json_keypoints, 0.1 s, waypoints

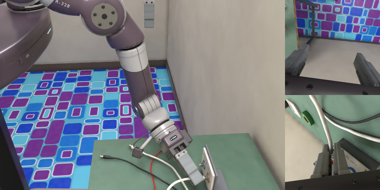R 562 -251 860, 55 -64 -53, -6 60 -79, 11. L 446 172 1119, 0 0 -100, 0 100 0, 94. Base. Camera 450 -711 1410, -3 83 -55, 100 2 -1
{"right": {"points": [495.8, -173.6, 923.9, 562.8, -260.1, 872.2, 561.0, -241.6, 847.9]}, "left": {"points": [446.5, 171.6, 1239.0, 446.2, 228.6, 1119.0, 446.2, 114.6, 1119.0]}, "base": [0.0, 0.0, 0.000]}

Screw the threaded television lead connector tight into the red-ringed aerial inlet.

{"right": {"points": [500.5, -207.0, 951.7, 565.2, -263.4, 866.6, 563.3, -238.8, 853.5]}, "left": {"points": [447.1, 172.3, 1238.7, 447.0, 229.3, 1118.7, 447.0, 115.3, 1118.7]}}
